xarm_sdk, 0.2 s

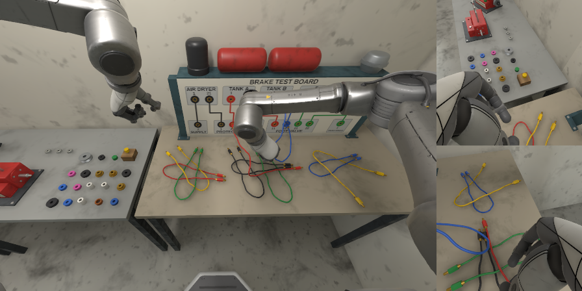R 574 -177 201, 57 4 -82, -47 -81 -36, 12, tips 17 31 122, 18 72 124, 7 47 80, -11 44 71. L 554 202 401, 44 -35 -83, 0 -92 39, 10, tips 17 -32 123, 18 -70 124, 7 -47 80, -11 -43 71. Base. Head -1 47. Camera 136 0 702, 68 -1 -73, -1 -100 0
right.set_servo_cartesian([574.4, -177.1, 201.3, -156.5, -26.3, -40.9])
right.set_gripper_position(97)
right.move_thumb(16.5, 31.1, 121.8)
right.move_index(18.1, 71.5, 123.8)
right.move_middle(6.6, 46.9, 80.1)
right.move_ring(-10.6, 43.6, 71.3)
left.set_servo_cartesian([553.7, 201.6, 401.2, 154.7, -23.7, 10.9])
left.set_gripper_position(85)
left.move_thumb(16.6, -31.9, 122.6)
left.move_index(17.9, -69.7, 123.8)
left.move_middle(7.1, -47.1, 79.5)
left.move_ring(-11.0, -43.2, 71.1)
base.move(0.0, 0.0, 0.0)
head.move(-0.6, 47.1)

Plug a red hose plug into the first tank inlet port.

right.set_servo_cartesian([584.2, -221.6, 179.8, -157.2, -27.1, -50.1])
right.set_gripper_position(95)
right.move_thumb(16.2, 30.5, 121.8)
right.move_index(18.1, 71.3, 123.5)
right.move_middle(6.2, 47.1, 79.8)
right.move_ring(-10.7, 43.1, 71.0)
left.set_servo_cartesian([554.0, 201.4, 401.1, 154.6, -23.7, 10.9])
left.set_gripper_position(86)
left.move_thumb(16.6, -31.2, 122.6)
left.move_index(17.7, -69.3, 123.6)
left.move_middle(7.1, -47.2, 79.1)
left.move_ring(-10.7, -43.5, 71.3)
